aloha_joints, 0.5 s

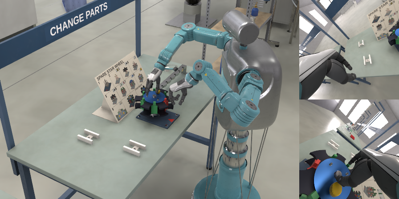R joints 93 44 -102 105 68 -32 24, 517 -86 170, 12 15 -98, 64 74 19, 34, tips 27 16 123, 15 86 126, 6 43 74. L joints 114 76 -81 132 82 -87 56, 402 301 347, 0 0 -100, -100 0 0, 6, tips 15 -32 124, 16 -62 125, 6 -44 74. Torso joints 372. Base. Camera 542 1841 1348, -1 -84 -54, -100 0 1
[1.984, 1.330, -1.407, 2.298, 1.423, -1.519, 0.969, 0.06, 0.015, -0.032, 0.124, 0.016, -0.062, 0.125, 0.006, -0.044, 0.074, 1.629, 0.766, -1.776, 1.838, 1.190, -0.560, 0.419, 0.35, 0.027, 0.016, 0.123, 0.015, 0.086, 0.126, 0.006, 0.043, 0.074, 0.372, 0.000, 0.000, 0.000]

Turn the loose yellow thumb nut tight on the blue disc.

[1.983, 1.333, -1.408, 2.296, 1.424, -1.516, 0.965, 0.06, 0.015, -0.032, 0.124, 0.016, -0.062, 0.125, 0.006, -0.044, 0.073, 1.637, 0.799, -1.759, 1.724, 1.703, -0.575, -0.237, 0.47, 0.010, 0.004, 0.123, 0.015, 0.086, 0.126, 0.006, 0.043, 0.074, 0.372, 0.000, 0.000, -0.001]
